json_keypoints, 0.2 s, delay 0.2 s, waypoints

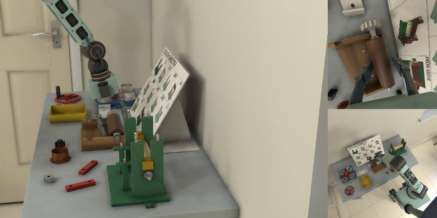R 558 170 45, 21 0 -98, 98 0 21, 68. Base. Camera 477 -1395 658, 15 93 -33, 99 -16 -1
{"arm": {"points": [532.7, 170.0, 162.3, 514.9, 170.0, 35.6, 601.2, 170.1, 54.3]}, "base": [0.0, 0.0, 0.000]}

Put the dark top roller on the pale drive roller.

{"arm": {"points": [532.2, 169.6, 159.4, 537.5, 169.8, 37.8, 578.2, 170.2, 46.7]}, "base": [0.0, -0.5, 0.000]}
